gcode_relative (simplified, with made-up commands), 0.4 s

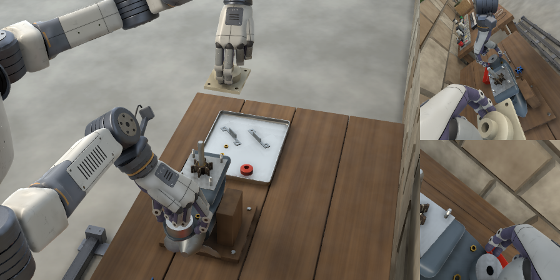R 531 -37 195, 0 0 -100, 100 -10 0, 61, tips 15 9 124, 24 84 125, 6 84 126, -10 41 61, -21 39 55. L 560 289 323, 0 0 -100, -4 100 0, 51, tips 15 -13 124, 24 -78 125, 6 -79 125, -10 -43 56, -22 -42 51. Base. Camera 767 -799 1012, -18 76 -62, 98 20 -3

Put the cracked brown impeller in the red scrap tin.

T1 G91 G1 X-0.7 Y0.0 Z9.5 A0.0 B0.0 C0.0 S60.4
T1 M100 (ring) 0.1 0.4 2.7
T1 M100 (little) -0.6 -0.3 3.2
T2 G91 G1 X0.0 Y0.0 Z0.0 A0.0 B0.0 C0.0 S36.1
